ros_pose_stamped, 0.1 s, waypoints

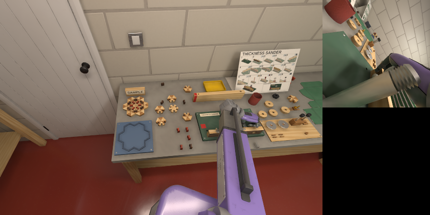R 632 -168 45, -21 -47 -86, 34 -86 38, 16, tips 15 23 121, 15 75 123, 7 34 81, -9 31 76, -18 32 67. Base. Camera 26 196 831, 57 20 -80, 33 -94 0
pose: {position: {x: 0.6315, y: -0.1677, z: 0.0445}, orientation: {x: 0.953, y: 0.146, z: -0.147, w: 0.222}}
gripper: {position: 0.0163}
thumb: {thumb_x: 0.0151, thumb_y: 0.0233, thumb_z: 0.1215}
index: {index_x: 0.0149, index_y: 0.0753, index_z: 0.1231}
middle: {middle_x: 0.0065, middle_y: 0.0339, middle_z: 0.0813}
ring: {ring_x: -0.0088, ring_y: 0.0306, ring_z: 0.0762}
little: {little_x: -0.0182, little_y: 0.0320, little_z: 0.0669}
base: {forward: 0.0000, left: 0.0000, turn_left: 0.000}

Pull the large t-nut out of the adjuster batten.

pose: {position: {x: 0.6313, y: -0.1674, z: 0.0447}, orientation: {x: 0.953, y: 0.146, z: -0.147, w: 0.221}}
gripper: {position: 0.0158}
thumb: {thumb_x: 0.0152, thumb_y: 0.0248, thumb_z: 0.1220}
index: {index_x: 0.0150, index_y: 0.0723, index_z: 0.1230}
middle: {middle_x: 0.0063, middle_y: 0.0358, middle_z: 0.0858}
ring: {ring_x: -0.0088, ring_y: 0.0312, ring_z: 0.0773}
little: {little_x: -0.0182, little_y: 0.0321, little_z: 0.0711}
base: {forward: -0.0001, left: -0.0003, turn_left: -0.001}
